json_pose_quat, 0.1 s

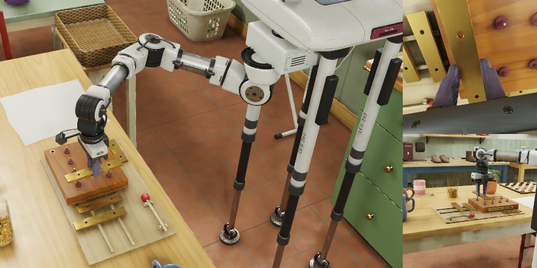R 801 12 95, 0 -1 -100, 6 -100 1, 30. Camera 1137 1140 1182, -41 -66 -63, -88 47 7
{"arm": {"position": [0.801, 0.012, 0.095], "rotation": [0.007, 1.000, 0.028, 0.001], "gripper": 0.030}}

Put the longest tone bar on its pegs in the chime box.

{"arm": {"position": [0.803, 0.009, 0.086], "rotation": [0.007, 1.000, 0.007, 0.001], "gripper": 0.020}}
